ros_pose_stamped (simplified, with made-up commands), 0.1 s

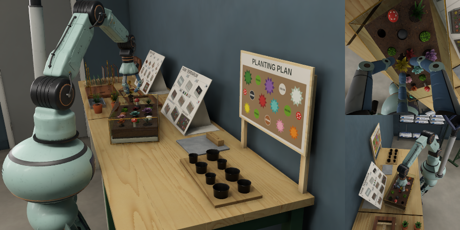R 350 450 191, 0 -1 -100, 34 -94 1, 39, tips 0 -28 146, 23 14 146, -24 14 146. Base. Camera 60 -1293 626, 27 91 -32, 95 -30 -4
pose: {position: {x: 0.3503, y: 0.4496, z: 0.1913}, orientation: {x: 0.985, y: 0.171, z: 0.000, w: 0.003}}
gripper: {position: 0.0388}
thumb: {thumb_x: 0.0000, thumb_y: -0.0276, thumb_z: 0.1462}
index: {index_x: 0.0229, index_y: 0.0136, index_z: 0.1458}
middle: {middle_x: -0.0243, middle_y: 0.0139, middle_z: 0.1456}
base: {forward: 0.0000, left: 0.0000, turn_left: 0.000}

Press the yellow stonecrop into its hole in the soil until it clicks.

pose: {position: {x: 0.3414, y: 0.5005, z: 0.1776}, orientation: {x: 0.986, y: 0.165, z: 0.001, w: -0.002}}
gripper: {position: 0.0239}
thumb: {thumb_x: 0.0000, thumb_y: -0.0130, thumb_z: 0.1406}
index: {index_x: 0.0057, index_y: 0.0028, index_z: 0.1370}
middle: {middle_x: -0.0055, middle_y: 0.0046, middle_z: 0.1376}
base: {forward: -0.0001, left: 0.0000, turn_left: 0.000}
